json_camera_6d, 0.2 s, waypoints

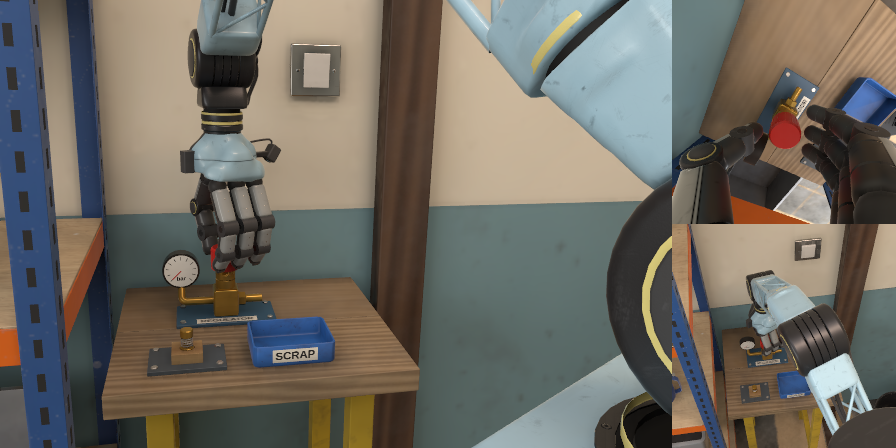R -169 35 975, -3 97 25, 64 21 -73, 56, tips 0 -41 176, 30 38 178, 0 38 178, -30 38 178. Camera 398, 3 -97 -25
{"arm": {"position": [-0.169, 0.035, 0.975], "rotation": [0.765, -0.143, 0.629, 0.644, 0.213, -0.735], "gripper": 0.056, "thumb": [0.000, -0.041, 0.176], "index": [0.030, 0.038, 0.178], "middle": [0.000, 0.038, 0.178], "ring": [-0.030, 0.038, 0.178]}}

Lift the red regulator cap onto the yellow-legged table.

{"arm": {"position": [-0.169, 0.035, 0.975], "rotation": [0.764, -0.143, 0.629, 0.645, 0.212, -0.734], "gripper": 0.035, "thumb": [0.000, -0.029, 0.175], "index": [0.030, 0.029, 0.179], "middle": [0.000, 0.027, 0.178], "ring": [-0.030, 0.029, 0.179]}}
